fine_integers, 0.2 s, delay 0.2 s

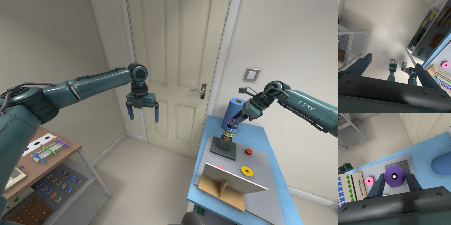R 623 -235 220, 18 43 -89, 92 -39 0, 50. L 524 201 256, 0 0 -100, 0 -100 0, 110. Base. Camera 117 14 568, 83 14 -55, 16 -99 0
62266,-23521,21982,-23434,-15591,-5738,4985,52354,20056,25640,31415,8,4,11000,0,0,0

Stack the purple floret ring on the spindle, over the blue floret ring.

62146,-23535,20129,-23442,-15595,-5746,6353,52351,20062,25639,31415,8,4,11000,3,9,1
